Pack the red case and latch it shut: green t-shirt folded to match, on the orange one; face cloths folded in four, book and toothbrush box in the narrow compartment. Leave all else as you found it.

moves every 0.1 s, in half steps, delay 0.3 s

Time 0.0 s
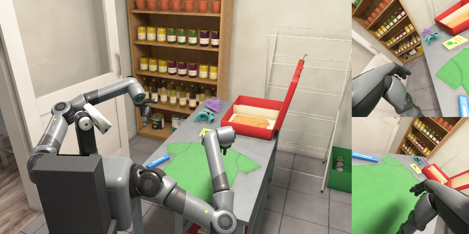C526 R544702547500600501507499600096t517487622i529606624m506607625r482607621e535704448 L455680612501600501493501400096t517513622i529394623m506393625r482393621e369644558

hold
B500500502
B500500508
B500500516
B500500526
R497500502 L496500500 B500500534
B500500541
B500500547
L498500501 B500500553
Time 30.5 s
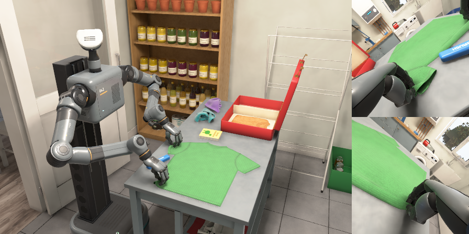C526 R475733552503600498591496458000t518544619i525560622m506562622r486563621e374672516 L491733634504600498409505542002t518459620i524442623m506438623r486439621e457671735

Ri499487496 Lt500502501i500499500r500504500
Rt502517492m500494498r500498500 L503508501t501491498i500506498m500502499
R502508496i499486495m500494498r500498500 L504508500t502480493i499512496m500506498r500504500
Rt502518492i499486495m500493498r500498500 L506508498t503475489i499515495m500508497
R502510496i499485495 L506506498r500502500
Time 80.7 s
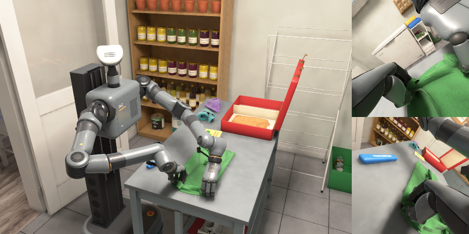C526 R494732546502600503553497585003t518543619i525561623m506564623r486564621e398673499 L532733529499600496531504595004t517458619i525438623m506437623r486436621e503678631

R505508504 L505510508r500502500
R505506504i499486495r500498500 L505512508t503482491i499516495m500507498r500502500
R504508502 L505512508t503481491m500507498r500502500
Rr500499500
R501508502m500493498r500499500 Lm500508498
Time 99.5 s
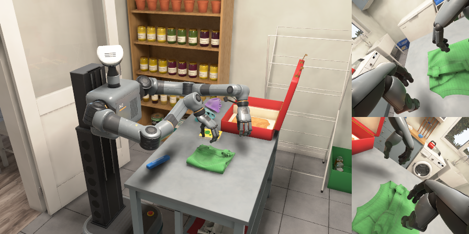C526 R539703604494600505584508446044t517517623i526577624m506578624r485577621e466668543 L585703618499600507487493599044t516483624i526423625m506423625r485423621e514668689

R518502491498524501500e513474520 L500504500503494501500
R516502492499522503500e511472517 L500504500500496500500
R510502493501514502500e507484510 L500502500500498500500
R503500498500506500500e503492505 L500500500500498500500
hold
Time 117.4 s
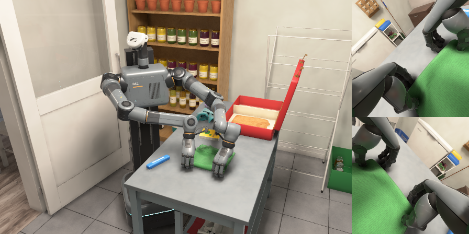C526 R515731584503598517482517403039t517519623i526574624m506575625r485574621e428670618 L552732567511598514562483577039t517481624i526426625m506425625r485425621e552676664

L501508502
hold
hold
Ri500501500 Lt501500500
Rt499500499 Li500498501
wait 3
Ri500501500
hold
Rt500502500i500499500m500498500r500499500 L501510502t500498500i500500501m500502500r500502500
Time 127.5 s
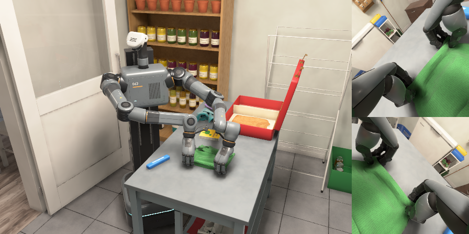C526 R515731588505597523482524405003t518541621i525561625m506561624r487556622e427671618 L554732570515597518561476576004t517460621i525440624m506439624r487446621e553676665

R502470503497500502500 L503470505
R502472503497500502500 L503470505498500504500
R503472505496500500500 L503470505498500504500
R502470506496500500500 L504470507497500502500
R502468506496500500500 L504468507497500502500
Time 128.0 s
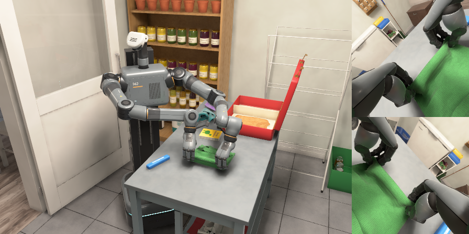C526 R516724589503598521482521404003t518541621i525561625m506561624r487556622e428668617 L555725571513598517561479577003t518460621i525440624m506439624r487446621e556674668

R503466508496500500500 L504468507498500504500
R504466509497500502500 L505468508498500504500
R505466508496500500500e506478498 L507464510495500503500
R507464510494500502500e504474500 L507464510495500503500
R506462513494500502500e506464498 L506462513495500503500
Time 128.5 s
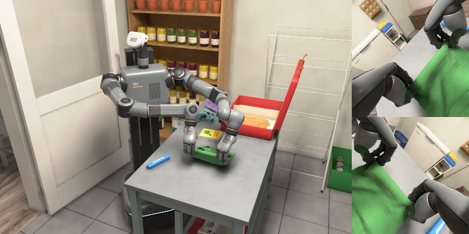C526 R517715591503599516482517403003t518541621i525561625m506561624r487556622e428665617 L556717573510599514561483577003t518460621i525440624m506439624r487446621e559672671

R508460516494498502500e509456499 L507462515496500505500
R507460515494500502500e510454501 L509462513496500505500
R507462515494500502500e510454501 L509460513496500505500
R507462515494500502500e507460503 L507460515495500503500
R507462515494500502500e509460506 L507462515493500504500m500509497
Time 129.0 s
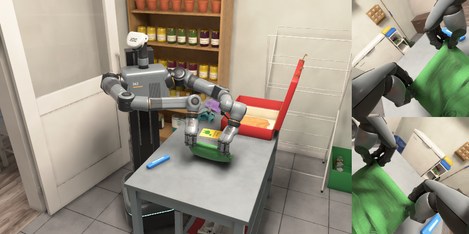C526 R519705594501599511482511402003t518542621i525561625m506561625r487556622e430656617 L558707576507599509562489578003t518459621i525440624m506439624r487446621e562670675

R507462515494500502500e510458508 L509464513494500506500
R507464515494500502500e508462509 L510466515496500505500
R508464512494500502500m500490496e509462511 L509464513495500503500m500510496
R506466513494498502500e509462511 L507466515495500503500r500501500
R507466515494498502500e509468511 L507466515496500505500
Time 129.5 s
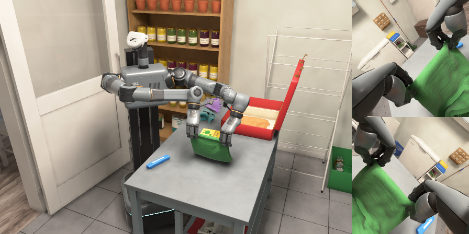C526 R521695598500600505481505402003t518542621i525561625m506561625r487556622e433645618 L560696579503600504562495578003t518459621i525440624m506439625r487446621e565667680

R507468515493498500500e508478509 L508468516496498505500
R509468513493498500500e507478510 L511470514496496505500
R508468512494498502500e509470513 L510470515493496504500
R508468512494496502500e508460516 L510468515493498504500
R506468513494496502500e507466515 L508468516496498505500
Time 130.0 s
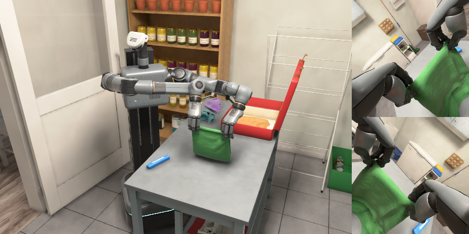C526 R523687601499600499483499402003t518542621i525561625m506561625r487556622e435636621 L562688583499600499561501579003t518459621i525440624m506440625r487446621e568665684

R505468511494496502500i498481493 L510468515496496505500i498518493
R505470508494496502500 L509470513495496503500
R504470507496496500500r500498499 L508472512497496502500
R503470505496494500500m500489496 L506472513497494502500
R503470501496494500500 L506470513497494502500
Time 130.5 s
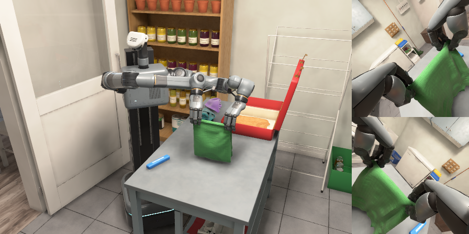C526 R524678604498600493486493401003t518542621i525561625m506561625r487556622e437628624 L564679587495600494559508581003t517459621i525440625m506440625r487447621e570663690

R502470499496494500500t502522489 L508470512497494502500i498519493
R501472497497494499500i498480492m500489495 L507472510497494502500
R501472497497492499500 L507472510498492501500t503476489e505482516
R501472497496492500500 L504472509498492501500m500510496r500501500
R502472499496490500500 L504470509497492502500i498519492
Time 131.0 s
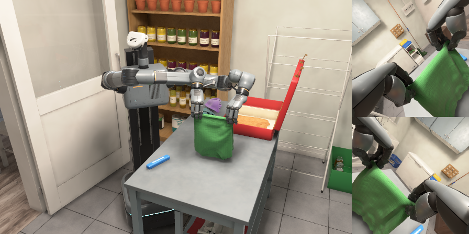C526 R525670604498599489491489401003t518542621i525561625m506561625r487555621e437625626 L566671590494599490554512583003t517459621i525441625m506440625r487447621e571660694

R501472497497490499500 L505472511497490502500m500511496
R501472494497490499500 L507474510498488501500t504475489
R500472493497488499500 L505474508498488501500m500511495
R500474493497488499500e484484498 L503472508498488501500i498520492r500501500
R499472491497486499500 L503472508498488501500t504475488m500512495
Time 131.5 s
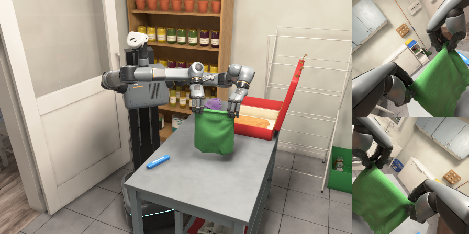C526 R526663603499599486499486401002t518542621i525561625m506561625r487555621e435622626 L568664593493599487547514587003t517459621i525441625m506440625r487447621e572657698

R499472491497486499500 L504474509498488501500
R500474488500486500500 L503474508498486501500i498521491
R499476487500488500500 L502476506498486501500r500501500
R497486492499492498500 L502484503
hold
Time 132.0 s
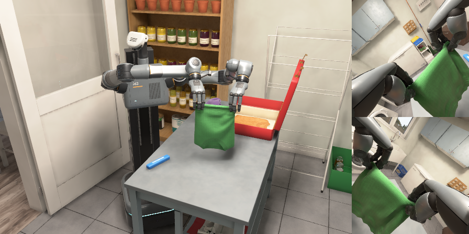C526 R526656601501599483511483402002t518542621i525561625m506561625r487555621e431619625 L569657595494599485536516592002t517459622i525441626m506439626r487448621e573653702

hold
hold
R500500500
hold
hold
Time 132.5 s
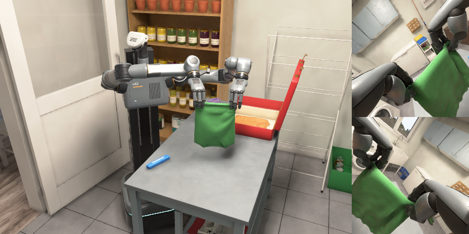C526 R526653599502599483516483403002t518542621i525561625m506561625r487554621e429618624 L569654595494599484532517593002t517459622i525441626m506439626r487449621e573652704

hold
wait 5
R501488494500496500500 L500488500498496501500
R502476489497494499500 L500476500497494499500
R501470487497494499500 L499470498496492500500
R500472488497492499500 L499472498496492500500
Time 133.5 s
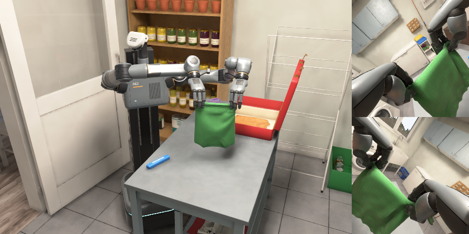C526 R526653599502599483516483403002t518542621i525561625m506561625r487554621e429618624 L569654595494599484532517593002t517459622i525441626m506439626r487449621e573652704

R499472487496492498500r500499500 L499472498496492500500
R500472486494494499500 L499472498496494500500
R501470487494494499500 L499472498496494500500
R502472489497492499500 L499474498497494499500t504474488
R500482493 L499484498498494501500
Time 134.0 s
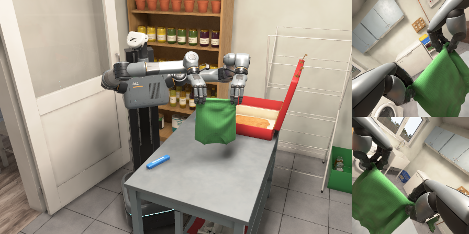C526 R527646596504598481522480405002t518542621i525561625m506561625r487554621e428617624 L569647595495598480525521595002t516459622i525441626m506439626r487449621e573650704

R499494498499498498500
R500500500 Lm500513494
hold
hold
hold
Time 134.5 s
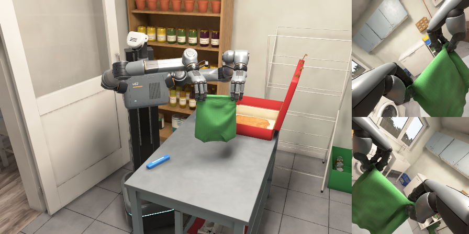C526 R527641594506598479526478406002t518542621i525561625m506561625r487554621e427615624 L569643594495597478521522595002t516459622i525441626m506439626r487449621e573648703

hold
B500500501
B500500506
B501500515
B501500527
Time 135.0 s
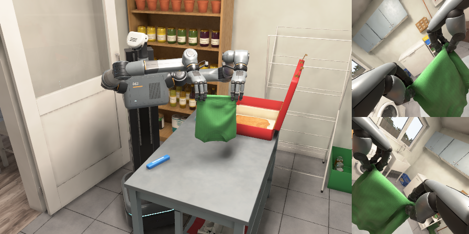C526 R527641593506597479526478406002t518542621i525561625m506561625r487554621e427615624 L569643594495597478521522595002t516459622i525441626m506439626r487449621e573648703

L503498505 B500500536
R504500502 B500500544
B500500553
R500498504 L501500502 B500500559
Re500492504 B499500565
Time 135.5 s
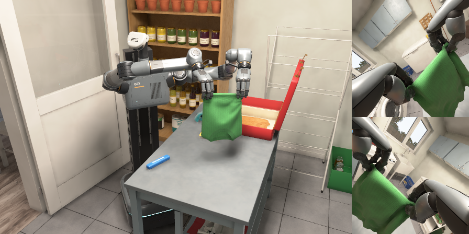C526 R537642600508598479534478408002t518542621i525561625m506561625r487554621e433615623 L579642605497597478513522597002t516459622i525441626m506439626r487449621e574648712

L501500502 B499500571
B499500576
R499498503 B499500580
B499500582
B499500583
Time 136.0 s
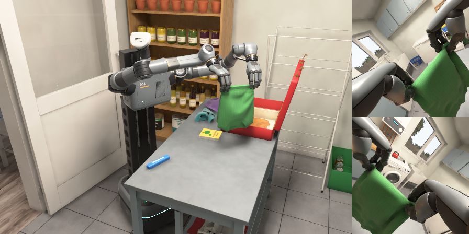C526 R562641627512598482554478419002t518542621i525561625m506560625r487554621e454615624 L601643641502597478490522597002t515459622i525441625m506439626r487449621e571648742

R498500501 B499500583
L498498501 B499500582
B499500580
B499501576
B499501571
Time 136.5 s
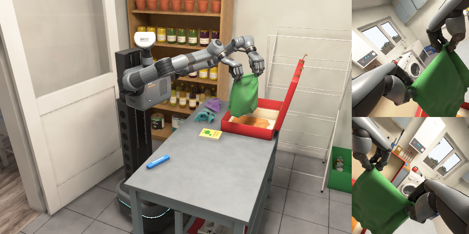C526 R584642667517598486576478439002t518542621i525561625m506560625r487554621e481615632 L617643692509597479461522589002t514459622i525441625m506439626r487449621e558648779

B499501565
B499501558
R498498497 B499501551
L498500497 B499501543
B499501535
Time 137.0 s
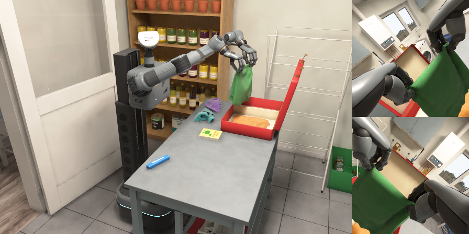C526 R592642707520597491590478462002t518542621i525561625m506560625r487554621e503615646 L617642740514597482439523576002t514459622i524442625m506439626r487449621e536648808

B499501525
R500500496 L501498497 B499501516
R501500494 L501498494
hold
hold
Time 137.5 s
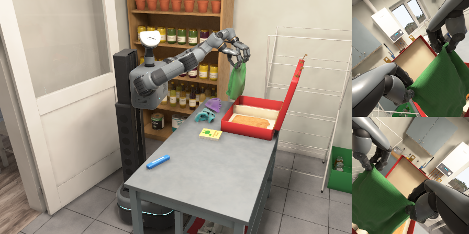C526 R592641727521597494594478474001t518542621i525561625m506560625r487554621e513615656 L612643763516597484429523567002t514459622i524442625m506439626r487449621e521648822

R499498498
hold
hold
hold
hold
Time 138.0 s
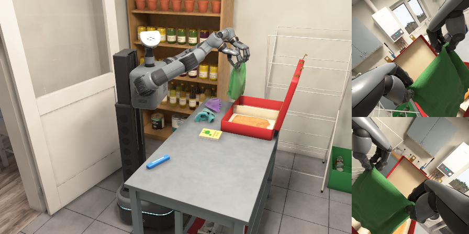C526 R592641727521597494594478474001t518542621i525561625m506560625r487554621e514615656 L612642763516597485429522566002t514459622i524442625m506439626r487449621e520648822

B500500500
hold
hold
hold
hold
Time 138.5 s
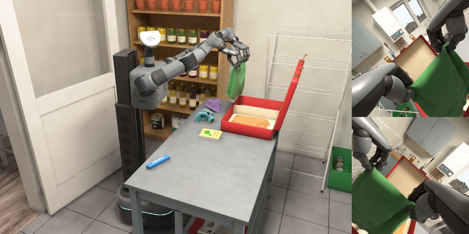C526 R592641727521597494594478474001t518542621i525561625m506560625r487554621e513615656 L612642763516597485429522567002t514459622i524442625m506439626r487449621e520648822

hold
hold
hold
hold
hold
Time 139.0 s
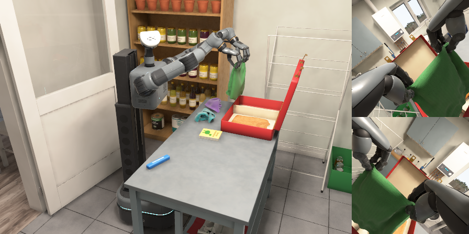C526 R592641727521597494594478474001t518542621i525561625m506560625r487554621e513615656 L612642763516597485429522566002t514459622i524442625m506439626r487449621e520648822

hold
hold
hold
hold
hold
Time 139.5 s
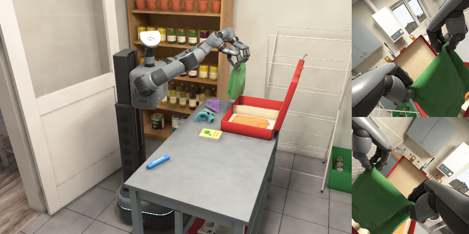C526 R592641727521597494594478474001t518542621i525561625m506560625r487554621e513615656 L612642763516597485429522566002t514459622i524442625m506439626r487449621e520648822

hold
R509500477 L507500478
R518500455499498498500 L517500456499498498500
R524500442 L521500444
R524502442502496499500 L521500444499498498500
R523502447 L521500448499498498500
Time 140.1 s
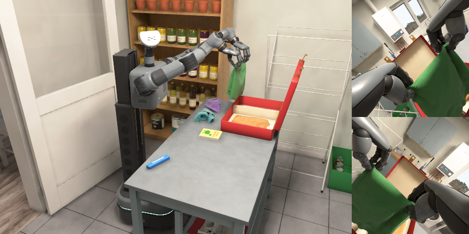C526 R593641724522597494594477475001t518542621i525561625m506560625r487554621e514615655 L613642761517597484429523566002t513459622i524442625m506439626r487449621e522649821

R523500451499498498500 L521500451499498498500
R523500451498498497500 L522500453499498498500
R524502449e492500469 L522500453498498497500
R527504449501498497500 L523502451
R526500452 L524502453499498498500
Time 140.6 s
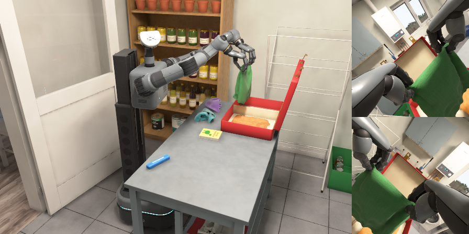C526 R600642710523597494594476477001t518542621i525561625m506560625r487554621e513617644 L619643746518597484428524565002t513459622i524442625m506439626r487449621e531650813

R527502454499498498500 L526500455498498497500
R527502454499498498500 L525502458498498497500
R528502455 L525502458
R529502457500498496500 L527502457498498497500
R531504456 L529502457
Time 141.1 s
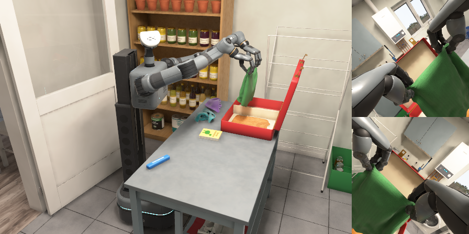C526 R607642697525597494594474479001t519542621i525561625m506560625r487554621e512619637 L626643734520597483427526563002t513459622i524442625m506439626r487449621e538651804

R531506456t502522490 L531504459498498497500
R533506455500500496500 L534506457
R536510453 L536510456498498497500
R538512452500498496500r500499500e503510493 L534508454
R537512454e502508496 L536512456498500497500
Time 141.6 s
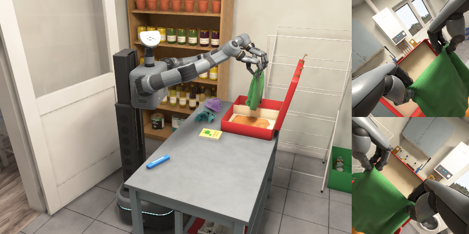C526 R616643685527596494594472480001t519542621i525561625m506560625r487554621e512622633 L634644722522596482427528562002t513459622i524442625m506439626r487449621e544651793

R537512457500498496500t502522489 L537512457497498495500
R534516461 L534514461
R532518465498500497500 L532516465498498497500
R530518469500500496500 L530516469496500498500
R526518474500500496500 L527518475496500498500
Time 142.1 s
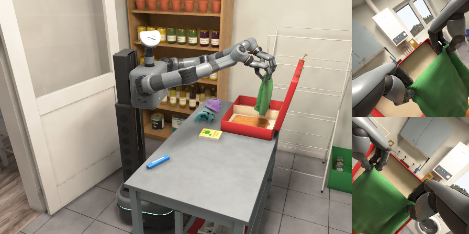C526 R626647673531595494593469481001t519543621i525561625m506560625r487553621e513626631 L644648710524595480427531561002t513459622i524442625m506439626r487449621e549650780

R523518480 L521518481498500497500
R517520486498500497500 L518520488498498497500
R515522490 L516522492498498497500
R513526491500500496500 L515528493498500497500
R513532491 L513532491498500497500
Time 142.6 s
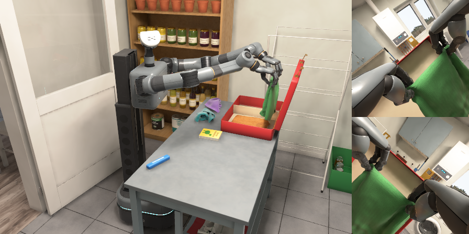C526 R634652666533594493592466481001t519543621i525561625m506560625r487553621e515630633 L652653703526594478428534560002t513459622i524442625m506439626r487449621e550650770

R512536492 L512534492
R509538496501500497500e501514497 L511536495499500498500
R506540498 L505540497498500497500
R503536498498500497500 L503538498
R500522500 L503524501
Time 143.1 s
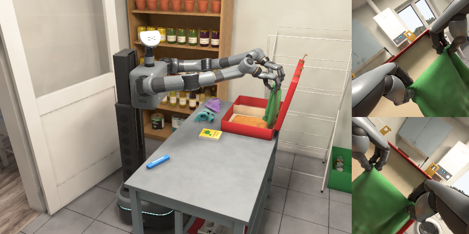C526 R638660664535593493591464481001t519543621i525561625m506560625r487553621e516635633 L656661701528593477428536559002t513459622i524442625m506439626r487449621e551653767

R499508498 L500506500
hold
hold
hold
hold
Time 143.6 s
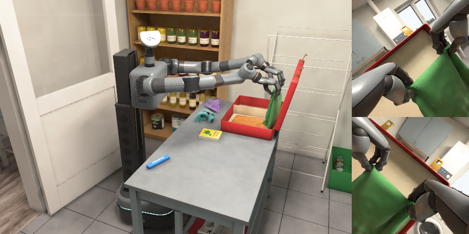C526 R639667664537593492591462481001t519543621i525561625m506560625r487553621e516638632 L657668701529593476428537559002t513459622i524442625m506439626r487449621e550657767

hold
hold
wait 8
R498512501501500502500 L498512501e501500509
R498522501 L498524501
R497526502 L497528502501500502500
